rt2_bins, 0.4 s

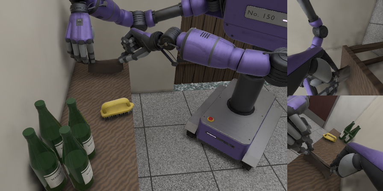R 817 -692 117, -1 1 -100, 70 71 0, 0, tips 26 69 218, 38 91 220, 7 89 218, -22 88 213, -48 92 191. L 698 -570 113, 59 -58 -56, 69 72 -2, 0, tips 27 -70 216, 29 -96 218, 12 -79 109, -18 -75 98, -39 -73 89. Camera 1427 183 748, -58 -48 -66, -63 77 0

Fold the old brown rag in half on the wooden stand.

0 137 134 135 128 129 127 255 128 128 128 128 128 128 128 128 128 128 128 128 128 128 128 136 133 135 128 129 121 255 128 128 128 128 128 128 128 128 128 128 128 128 128 128 128
